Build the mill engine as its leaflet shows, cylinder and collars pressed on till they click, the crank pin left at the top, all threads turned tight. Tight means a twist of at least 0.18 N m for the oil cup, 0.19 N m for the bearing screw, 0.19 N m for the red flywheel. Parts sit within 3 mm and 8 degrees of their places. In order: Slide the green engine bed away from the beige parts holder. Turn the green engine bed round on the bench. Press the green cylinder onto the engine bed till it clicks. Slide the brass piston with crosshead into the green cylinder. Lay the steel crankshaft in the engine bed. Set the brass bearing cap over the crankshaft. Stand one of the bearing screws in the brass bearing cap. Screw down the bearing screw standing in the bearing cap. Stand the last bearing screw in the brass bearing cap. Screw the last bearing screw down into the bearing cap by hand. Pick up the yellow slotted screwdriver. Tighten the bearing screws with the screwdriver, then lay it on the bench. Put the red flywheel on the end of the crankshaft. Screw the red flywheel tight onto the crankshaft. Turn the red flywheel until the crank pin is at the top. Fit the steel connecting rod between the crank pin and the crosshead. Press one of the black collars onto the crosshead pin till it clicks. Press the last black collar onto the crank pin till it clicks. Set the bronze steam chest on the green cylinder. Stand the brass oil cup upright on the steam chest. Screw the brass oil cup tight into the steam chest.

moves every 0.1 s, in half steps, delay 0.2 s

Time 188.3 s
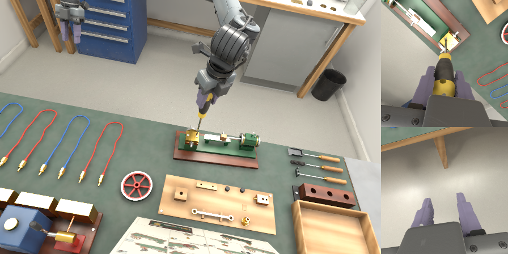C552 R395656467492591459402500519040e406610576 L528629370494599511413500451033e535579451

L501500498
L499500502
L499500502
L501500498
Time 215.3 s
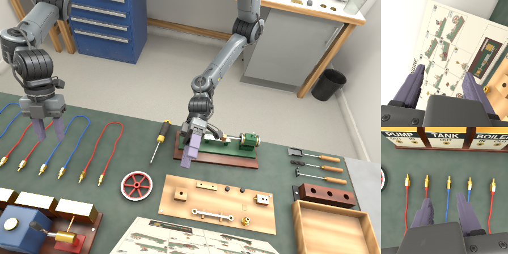C552 R417656346504591458400500491040e397610453 L517652333481504402483598507064e569611452

L494492586497498503500e460476596
L504490585496496501500e459468594
L512488582498496499500e460460590
L517486580497494497500e461454584
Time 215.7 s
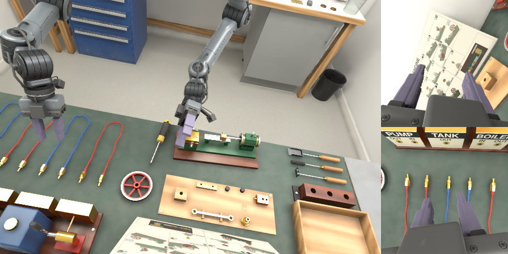C552 R417656346504591458400500491040e397610453 L514651351482502402480598506064e560607473

L523482577497492495500e461452577
L526482574497492495500e464450571
L529482567497492495500e469450559
L527482561496494493500e473452550
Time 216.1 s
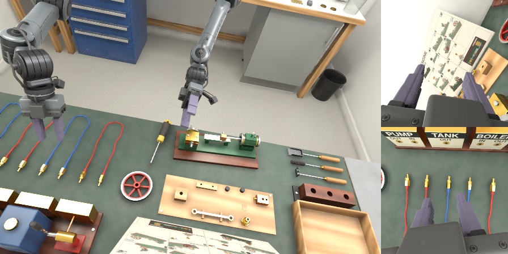C552 R417657346504591458400500491040e397610453 L518648369487501401483599503064e551597491

L523484554498494492500e475456543
L522484546499494494500e480462536
L517488537499496494500e484468527
L514490525499498494500e488478517
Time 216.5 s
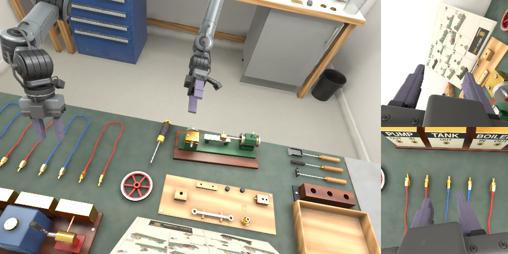C552 R417657346504591458400500491040e397610453 L523644382492500400488599501064e545587503

L508494515
hold
hold
hold
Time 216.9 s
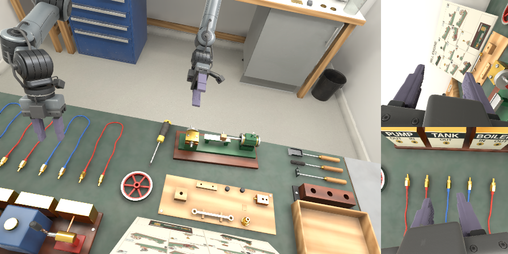C552 R417656346504591458400500491040e397610453 L526642387493500400491600501064e542581508

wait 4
L500500502
hold
hold
hold
R511496502500496500479 L500514498
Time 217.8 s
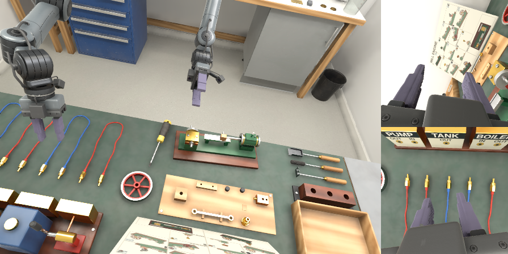C552 R417656346504591458400500491040e397610453 L526642387493500400491600501064e542581508

R525492500500492500500 L500530498
R548498494500486500500 L500552498
R567508488500482500500 L500572498
R579520479498482499500 L500586498500498500500
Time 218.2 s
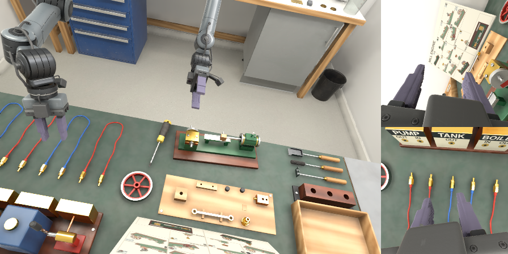C552 R421655346506591458401500486040e398611453 L526647387493500400491600501064e542583506

R586534473498484499500 L500592498
R586544473498484499500 L498588499
R587548469498484499500 L501580498
R585554467498484499500 L501560498
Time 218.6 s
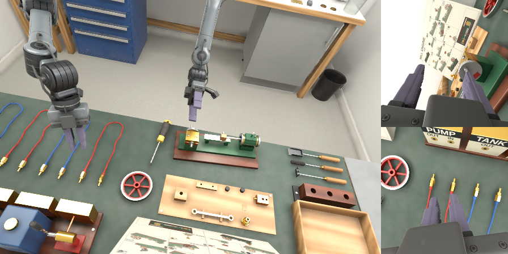C552 R439661341511590459404500474019e390611443 L525666387494499400491600500064e540593497

R582556466498484499500 L500536498
R576560465498484499500 L500518500
R568558465498484499500
R549546474498488499500 L500500500
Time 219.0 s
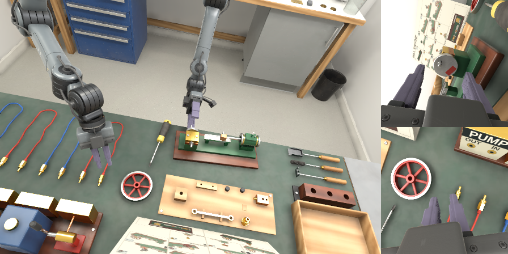C552 R457673334517590459407500462019e390612428 L525677386494500400491600500064e539601489

R529532483500492500500
R511518493500496500500
hold
hold
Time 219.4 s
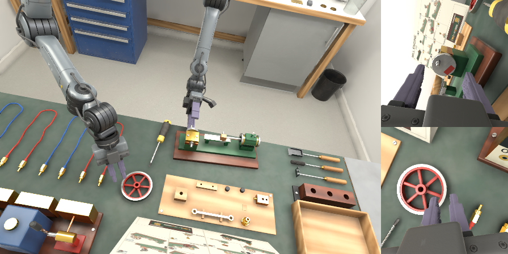C552 R466683329520589460411500455019e397614418 L525678387494500400491600500064e539601488

hold
R501498498495500497500
R501500498490498494500
R501504498484500492500
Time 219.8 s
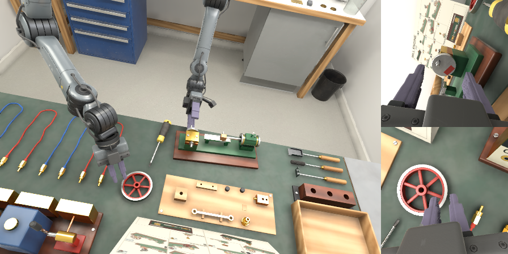C552 R466683329521589459411500455019e397614417 L525677386494500400491600500064e539601488

R502508493475500490500
R505514488472500486500
R506516484471500484500
R509520479476500487500
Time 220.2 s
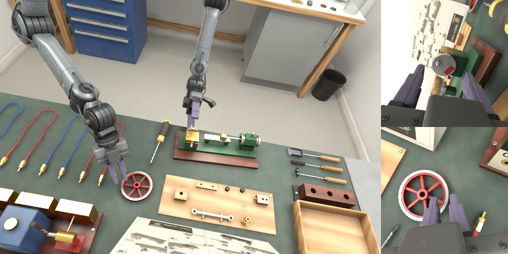C552 R467684328527580447411500454019e393613419 L525678386494500400491600500064e539601488

R513524476484500494500
R513524476491500496500
R511520479
R507514488
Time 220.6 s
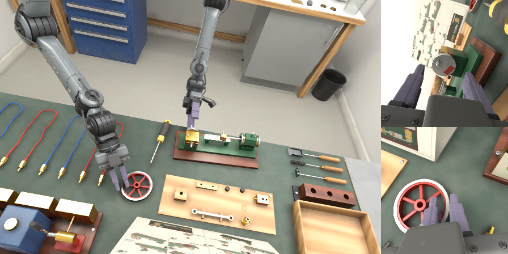C552 R469689323533569436411500454019e394614419 L525677386494500400491600500064e539601488

R504506493
hold
hold
R498502500500500500481
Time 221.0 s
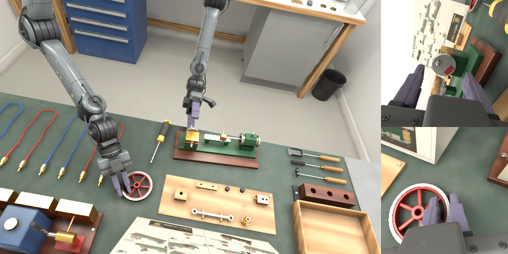C552 R471691320534568435411500454019e398614417 L525678386494500400491600500064e539601488

hold
R500500500
hold
hold
hold
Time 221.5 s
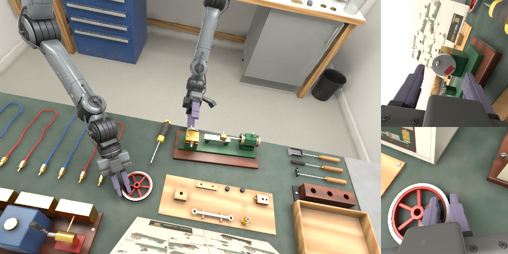C552 R470692320534568435411500454018e398614417 L525678386494500400491600500064e539601488

hold
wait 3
R500500502
hold
hold
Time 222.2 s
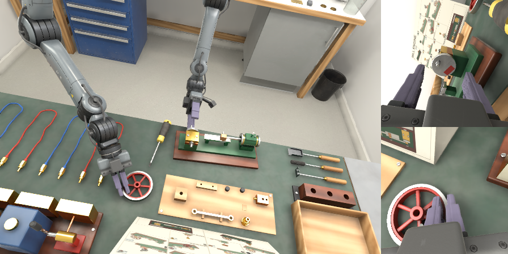C552 R470692320533568435411500454011e398614417 L525677386494500400491600500064e539601488

R500492502
R502484501
R508466498494494501500e483494496
R514450497489488507500
R529440501481476513500
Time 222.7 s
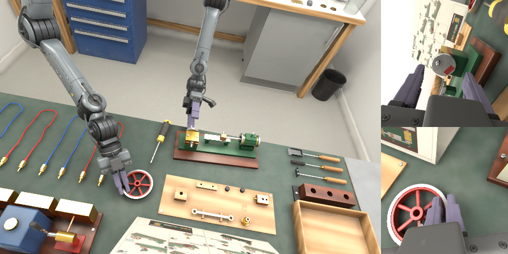C552 R471690321533568435411499454011e398614417 L525678387494500400491600500064e539601488

R548438511472464519500
R563442522464460523500
R571450530461460524500
R577458539459460526500
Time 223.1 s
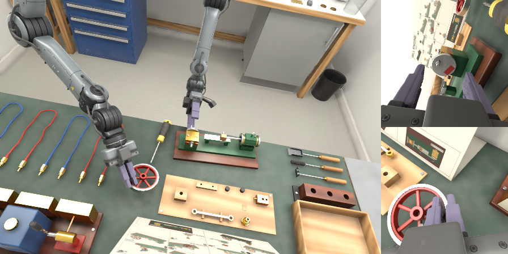C552 R479677322539561431425479438011e393612415 L525677386494500400491600500064e539601488

R581464544457460527500
R584470548455464527500
R583474552456466529500
R584478556454468530500
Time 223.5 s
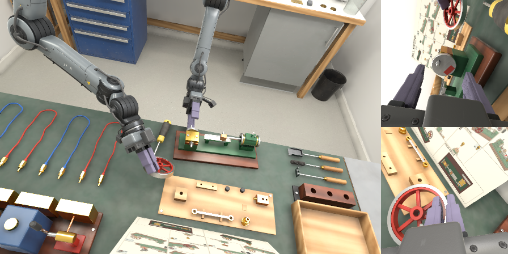C552 R496668331550547427453444432011e394613413 L525678386494500400491600500064e539601488

R581482554452468530500
R580488557448470531500
R576494560446472532500e558506492
R566502558444476532500e560504494
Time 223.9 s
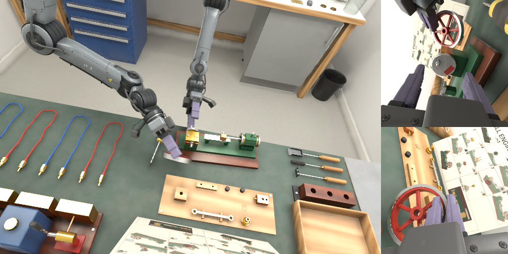C552 R514664344559532426484415450011e403614412 L525678386494500400491600500064e539601488

R553508549444480532500
R536512537457484525500
R520510522473490517500
R506506507488496509500
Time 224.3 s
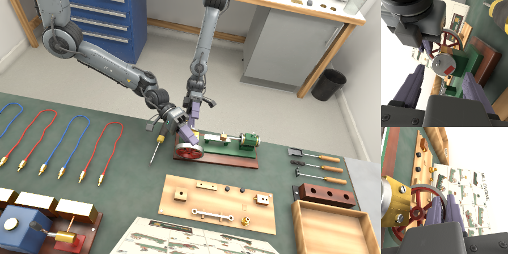C552 R527665356566516426512401490011e416615412 L525678387494500400491600500064e539601488

hold
hold
hold
hold
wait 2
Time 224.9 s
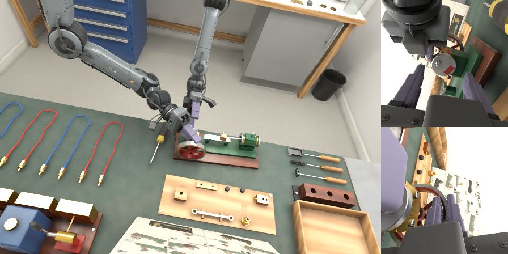C552 R528667357567513427517402498011e420616412 L525678386494500400491600500064e539601488

hold
R499498502498500499500
R499498504496500499500
R501498506
R502498508498500500500
R502498508
R501498506
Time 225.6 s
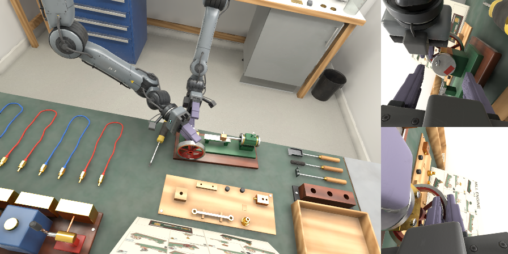C552 R528667358567512427517401499011e420616413 L525678387494500400491600500064e539601488

R501498504
hold
R500498500498500500500
hold
